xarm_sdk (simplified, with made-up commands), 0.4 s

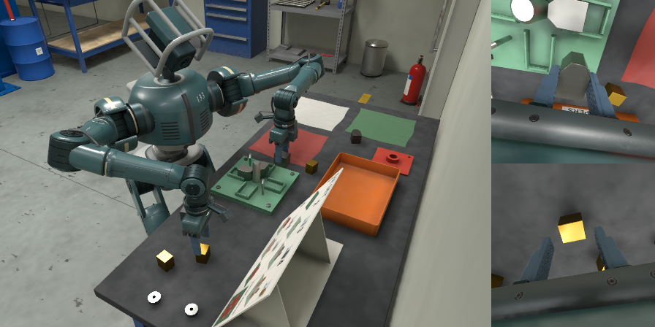R 495 -174 70, 0 -1 -100, 63 -78 1, 56. L 358 224 111, -1 0 -100, -37 93 0, 36. Base. Camera 1116 -477 819, -66 48 -58, 59 81 -1
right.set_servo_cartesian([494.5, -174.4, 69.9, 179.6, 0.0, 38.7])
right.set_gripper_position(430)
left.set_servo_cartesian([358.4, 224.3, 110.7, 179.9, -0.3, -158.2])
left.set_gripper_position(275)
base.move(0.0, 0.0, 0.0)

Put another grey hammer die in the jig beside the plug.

right.set_servo_cartesian([494.4, -174.5, 70.2, 179.6, -0.1, 38.7])
left.set_servo_cartesian([370.7, 165.6, 87.8, 180.1, -0.2, -155.9])
left.set_gripper_position(0)
